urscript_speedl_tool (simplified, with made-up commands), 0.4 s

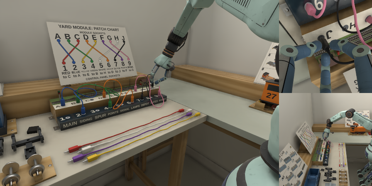R 87 225 865, -39 92 6, -91 -39 12, 18, tips 0 -16 146, 15 8 146, -15 9 147. Base. Camera 326, 1 33 94, 100 -4 0

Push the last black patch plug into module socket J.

speedl(in_tool([0.001, 0.017, -0.015, 0.65, 0.01, 0.00]), a=5)
rq_move(232)
set_thumb([0.000, 0.009, 0.001])
set_index([-0.008, -0.003, 0.000])
set_middle([0.010, -0.005, 0.000])
set_base([0.000, 0.000, 0.000])
